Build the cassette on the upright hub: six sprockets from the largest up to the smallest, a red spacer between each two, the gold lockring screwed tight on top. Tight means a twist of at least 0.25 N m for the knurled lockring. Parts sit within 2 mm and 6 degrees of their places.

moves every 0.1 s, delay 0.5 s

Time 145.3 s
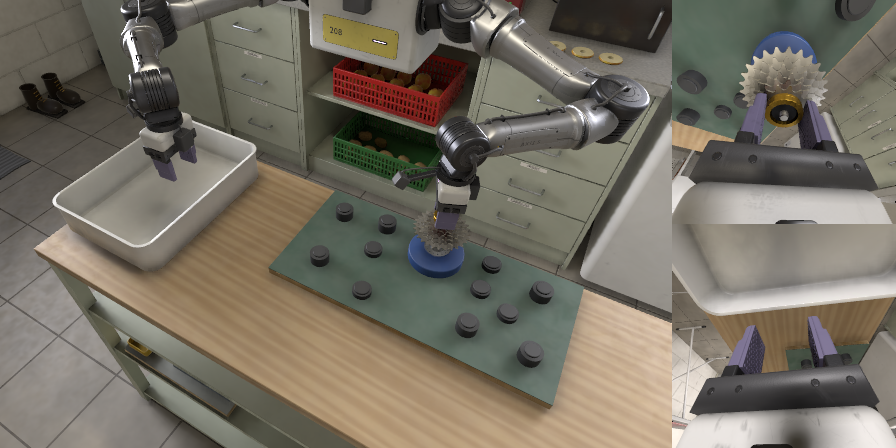C546 R418660442500600500545500589055e394616520 L555670415500600500535500594042e631626444

L500500500500561500500
L500500500500561500500
L500500500500561500500
L500500500500560500500
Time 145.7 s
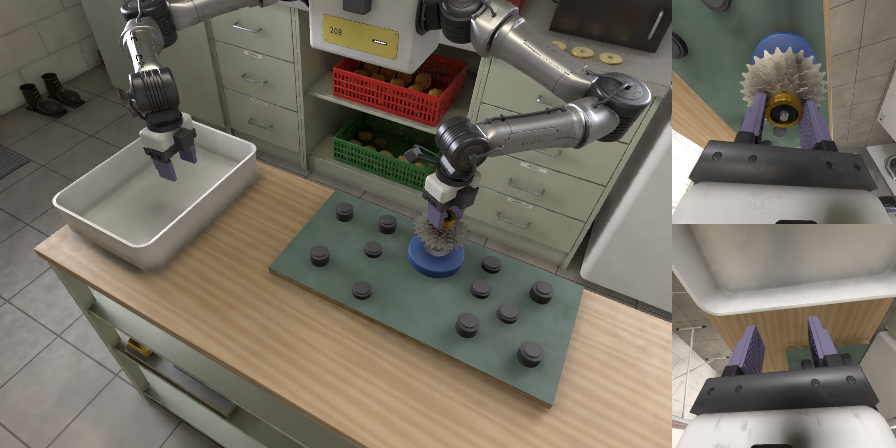C546 R418660442500600500545500589055e394616520 L555670415500600500595500532042e631624443

L500500500500542500500
L500500500500518500500
hold
hold
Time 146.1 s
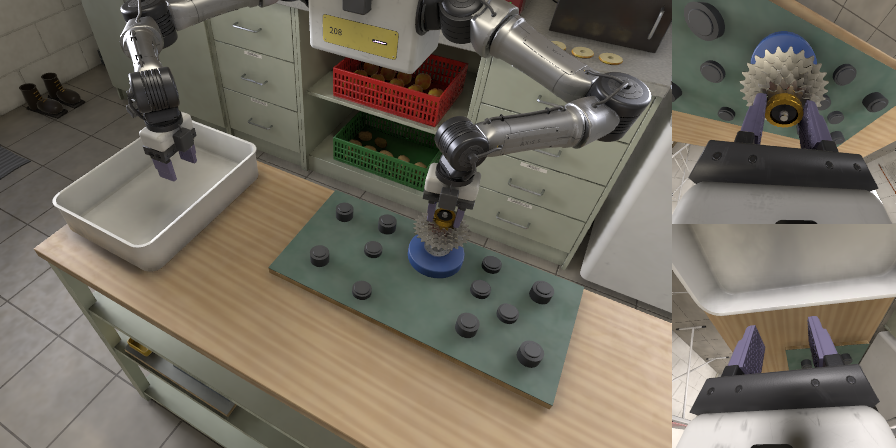C546 R418660442500600500545500589055e394616520 L555670415500600500585500447042e631624443

L500500500500500500511
hold
hold
hold
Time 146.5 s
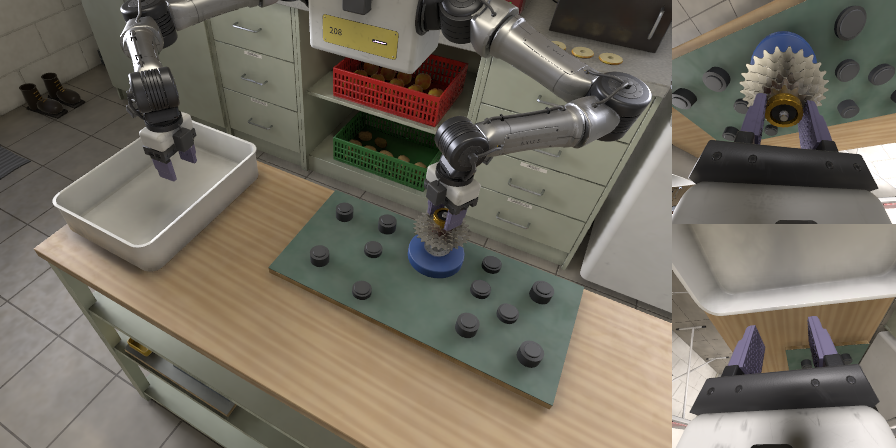C546 R418660442500600500545500589055e394616520 L555670415500600500551500414042e631624443

hold
hold
L500500500500492500500
L500500500500471500500
L500500500500453500500
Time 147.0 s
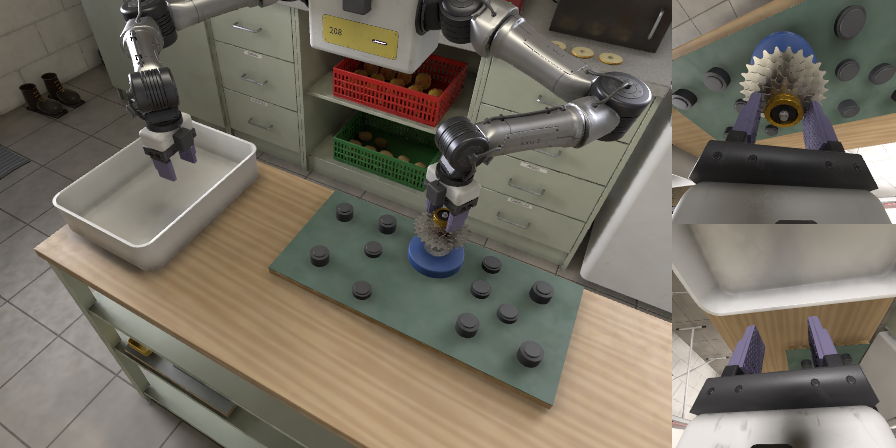C546 R418660442500600500545500589055e394616520 L555670415500600500550500414053e631624443

L500500500500445500500e501498500
L500500500500444500500
L500500500500444500500
L500500500500444500500
L499500500500444500500
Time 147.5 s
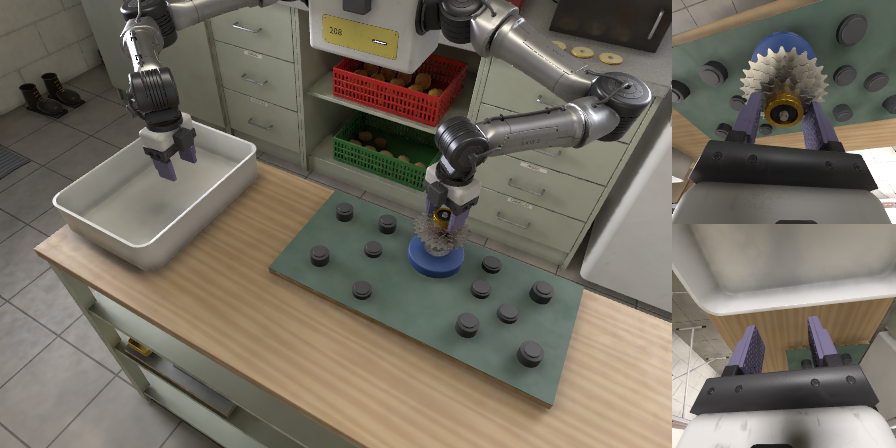C546 R418660442500600500545500589055e394616520 L555670415500600500572500430053e631624444

L500500500500443500500
L500500500500444500500
L500500500500444500500
L499500500500444500500
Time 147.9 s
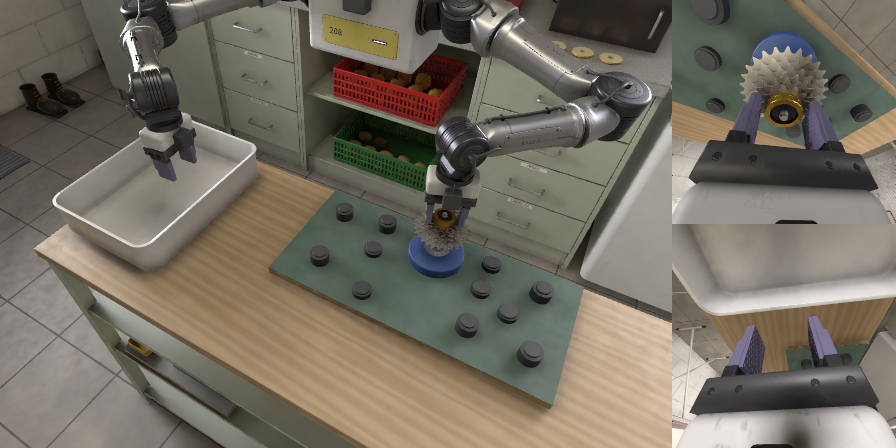C546 R418660442500600500545500589055e394616520 L555670415500600500600500504053e631624444

L500501500500444500500
L500500500500444500500e500499500
L500500500500444500500
L500499500500444500500
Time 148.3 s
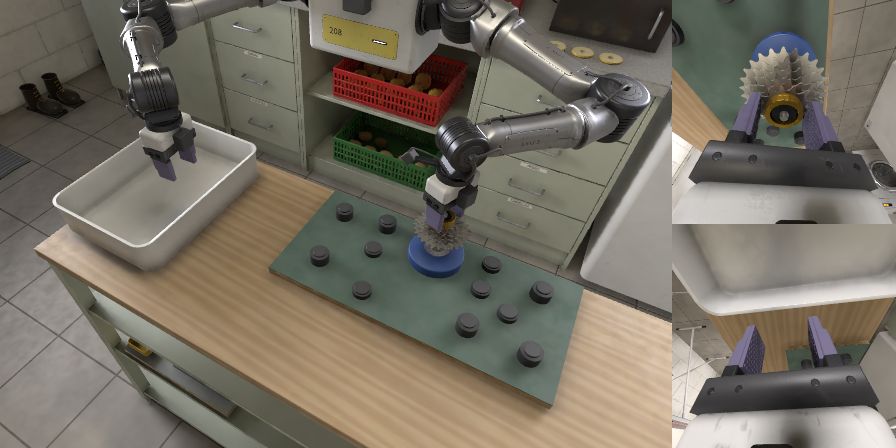C546 R418660442500600500545500589055e394616520 L555670415500600500566500576053e631625444

L500500500500444500500
L500500500500444500500
L500501500500452500500
L500500500500473500500
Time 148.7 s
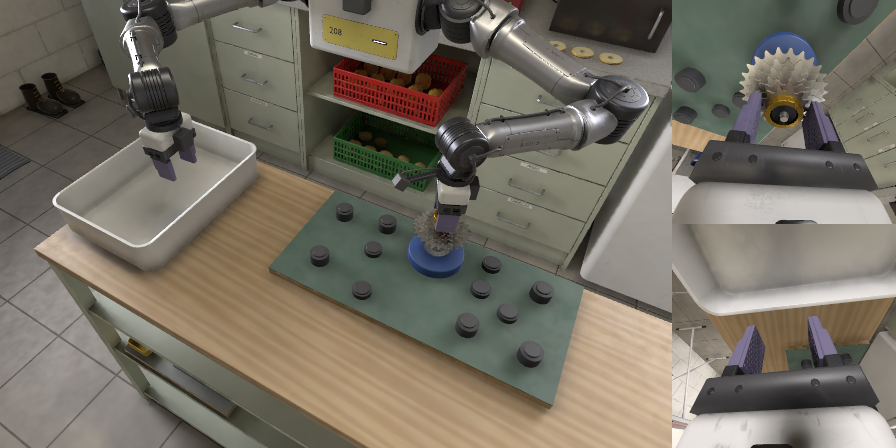C546 R418660442500600500545500589055e394616520 L555670415500600500490500600053e631625444

hold
hold
L500500500500500500477
hold
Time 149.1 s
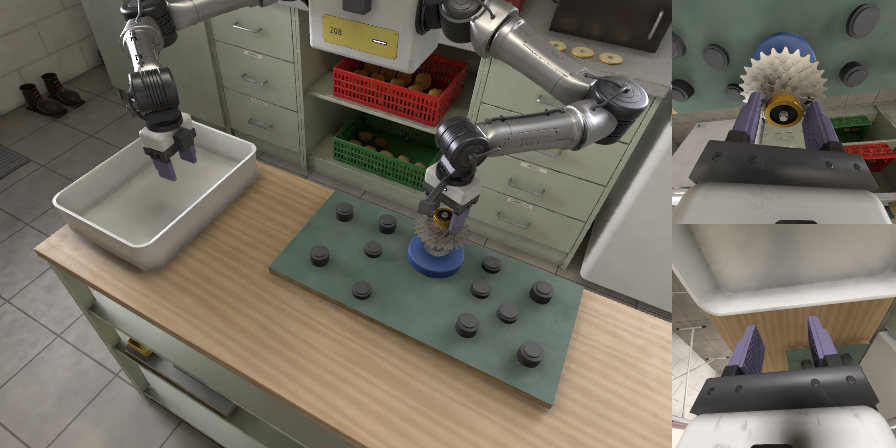C546 R418660442500600500545500589055e394616520 L555671415500600500421500562053e631627444

hold
hold
hold
hold
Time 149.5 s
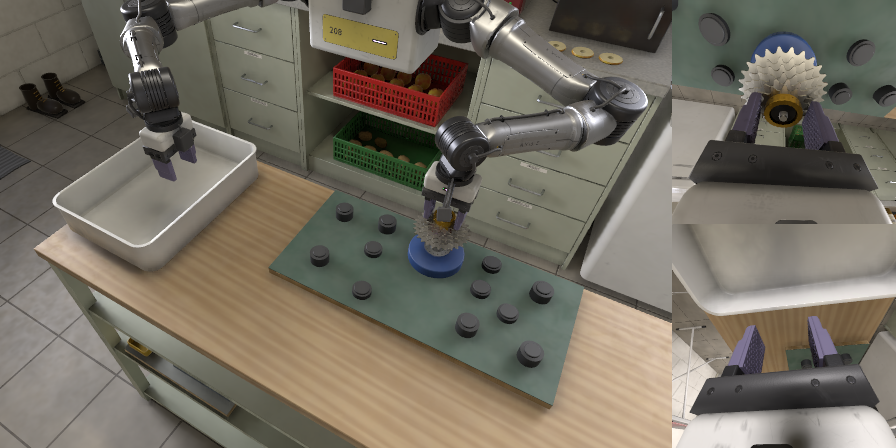C546 R418660442500600500545500589055e394616520 L555670415500600500413500549053e631627444

L500500500500502500500
L500500500500518500500
L500500500500538500500
L500500500500550500500
L500500500500552500500
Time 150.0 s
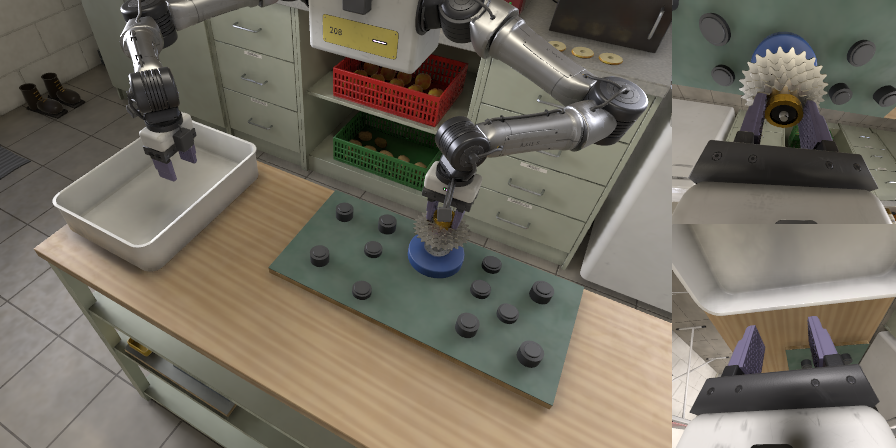C546 R418660442500600500545500589055e394616520 L555670415500600500413500550042e631627444

L500500500500553500500e500495499
L500500500500554500500
L500500500500554500500
L500500500500553500500
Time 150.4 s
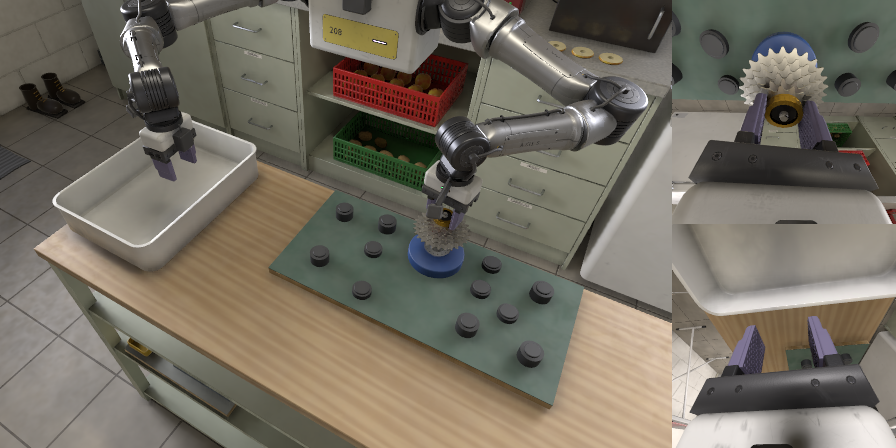C546 R418660442500600500545500589055e394616520 L555670415500600500436500577042e631626444

L500500500500553500500
L500500500500554500500
L500500500500554500500
L500500500500554500500
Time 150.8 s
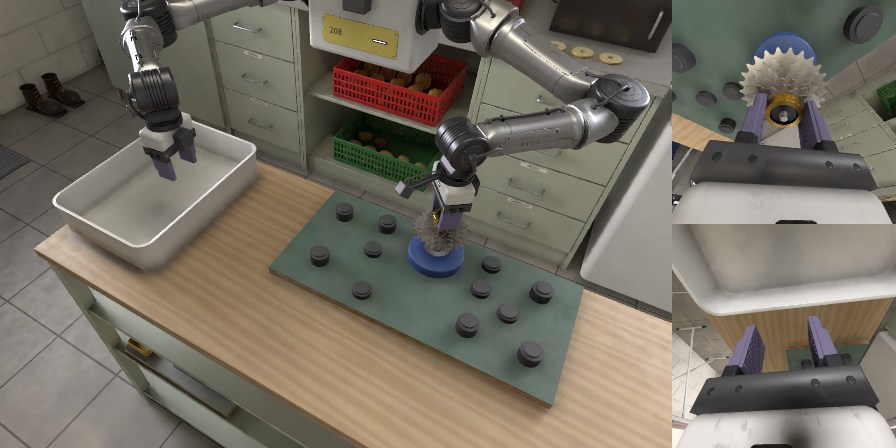C546 R418660442500600500545500589055e394616520 L555670415500600500508500600042e631625444

L500500500500553500500
L500500500500553500500
L500500500500550500500
L500500500500547500500
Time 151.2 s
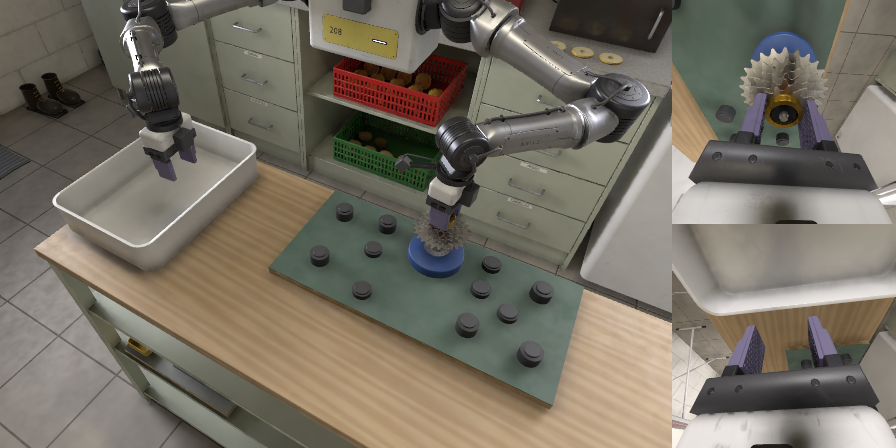C546 R418660442500600500545500589055e394616520 L555671415500600500575500566042e631625444

L499500500500541500500e501495499
L499500500500537500500
L499500500500532500500
L499500500500527500500
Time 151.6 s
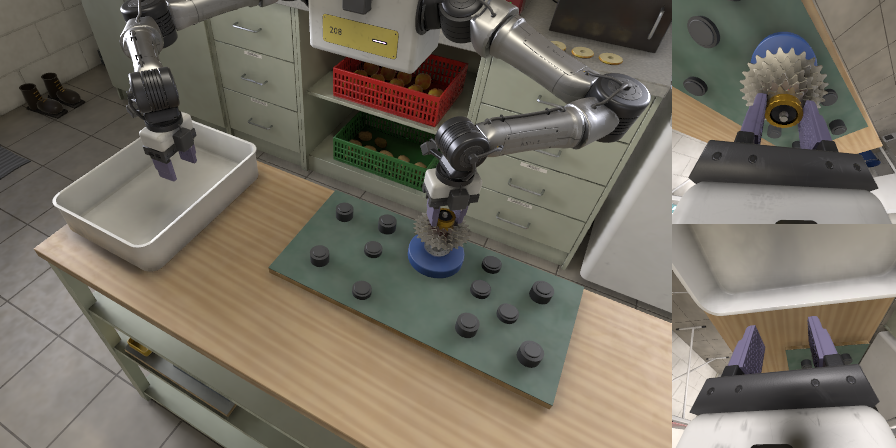C546 R418660442500600500545500589055e394616520 L555671415500600500600500495042e631625444

L500500500500517500500
L500500500500508500500
hold
hold
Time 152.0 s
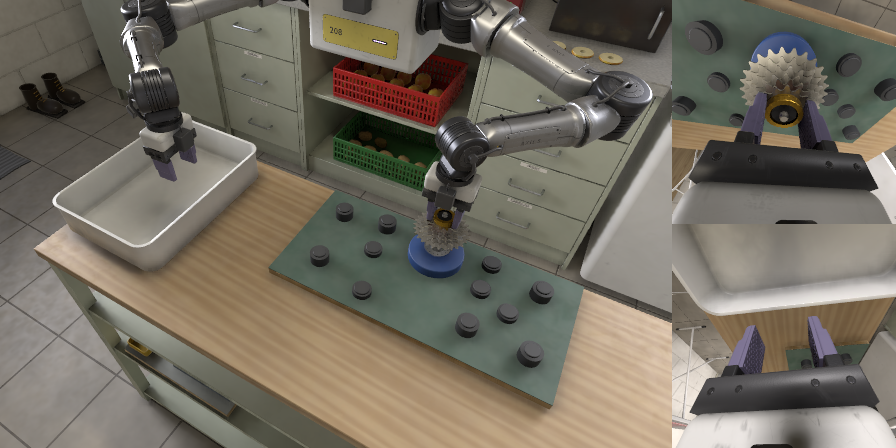C546 R418660442500600500545500589055e394616520 L555671415500600500582500442042e631623443

L500500500500502500518
hold
hold
hold
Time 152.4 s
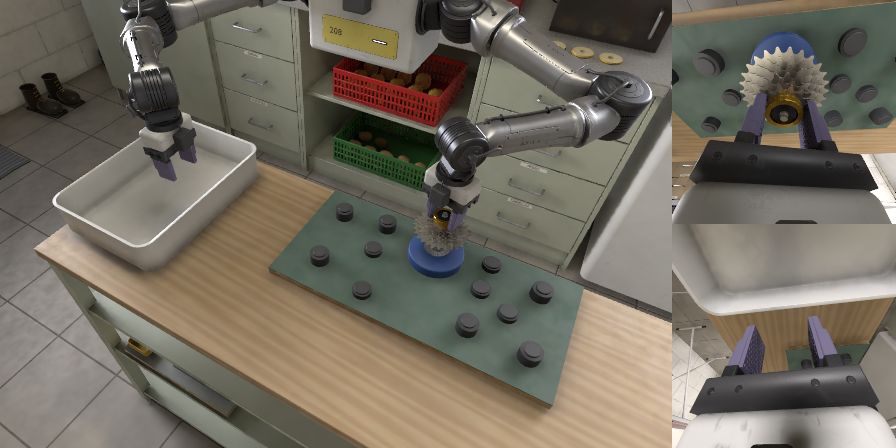C546 R418660442500600500545500589055e394616520 L555671415500600500569500428042e631623443

hold
hold
L500496500
L500485500
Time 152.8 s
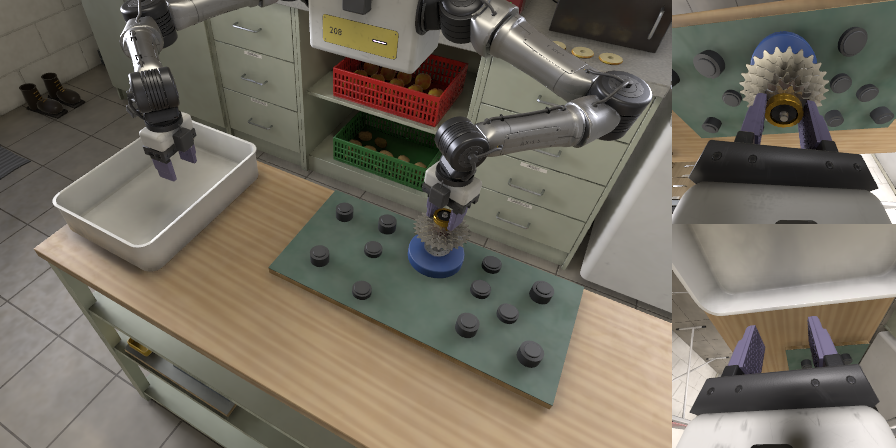C546 R418660442500600500545500589055e394616520 L555671415500600500568500427047e631623443

L502472500
L508459499
L519456499
L532463500
